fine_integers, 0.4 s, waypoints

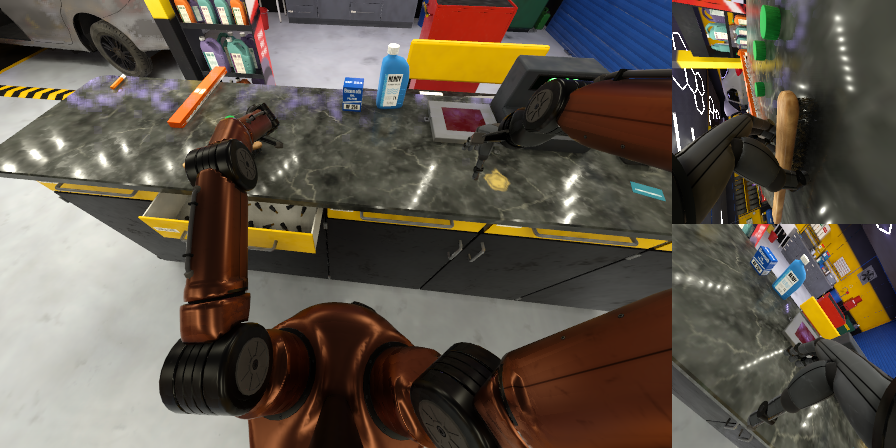R 494 -262 197, 0 0 -100, 100 0 0, 81, tips 13 -10 103, 18 89 104, 3 90 105, -11 90 102. L 653 427 20, -32 51 -80, -85 -52 1, 49, tips 12 -8 105, 17 -69 106, 3 -70 105, -11 -70 102. Camera 49 8 563, 53 6 -84, 12 -99 0
49353,-26175,19735,-22212,-22211,7,8060,1252,-1034,10329,1776,8898,10428,330,8962,10528,-1056,8989,10218,65277,42731,2013,-23707,13331,8087,4885,1246,-832,10458,1721,-6942,10559,318,-7013,10538,-1061,-6989,10180

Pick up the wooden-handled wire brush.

49352,-26182,19735,-22213,-22213,3,8060,1251,-1032,10330,1776,8896,10428,329,8961,10529,-1056,8988,10219,64839,43381,5411,-24205,13498,7244,6130,1253,-223,10456,1725,-7659,10563,315,-7673,10539,-1064,-7706,10184
